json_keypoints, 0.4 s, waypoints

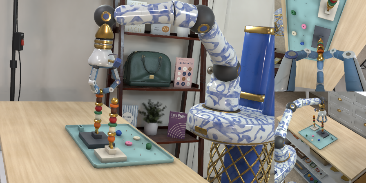R 625 -92 175, -1 0 -100, 83 -55 0, 15, tips 0 -15 132, 13 8 132, -13 7 132. Camera 1315 866 406, -66 -73 -18, -75 65 9
{"arm": {"points": [625.9, -91.7, 295.1, 610.5, -82.5, 175.1, 639.6, -101.9, 175.0], "thumb": [0.0, -15.4, 131.8], "index": [13.3, 8.4, 132.4], "middle": [-13.3, 7.5, 132.2]}}

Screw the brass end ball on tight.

{"arm": {"points": [626.3, -89.9, 295.9, 624.7, -80.5, 175.8, 627.1, -100.7, 175.9], "thumb": [0.0, -6.8, 126.7], "index": [2.3, -0.4, 123.4], "middle": [-2.1, 1.3, 124.0]}}
